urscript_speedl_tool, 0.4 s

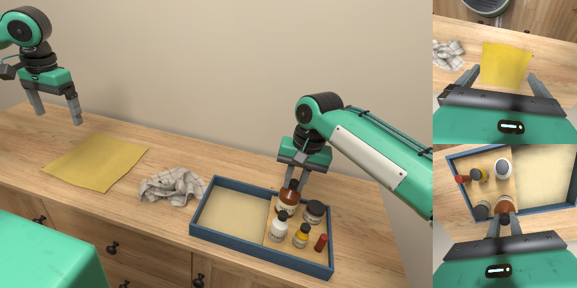R 223 432 448, 0 100 -1, -95 0 32, 21. L -383 335 559, 0 100 0, -95 0 32, 110. Base. Camera 561, 4 58 81, 100 -7 0

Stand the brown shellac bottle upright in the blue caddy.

speedl(in_tool([0.000, 0.001, 0.015, 0.00, 0.00, 0.00]), a=5) # right
rq_move(215) # right
speedl(in_tool([0.000, 0.000, 0.000, 0.00, 0.00, 0.00]), a=5) # left
rq_move(0) # left
set_base([0.000, 0.000, 0.000])
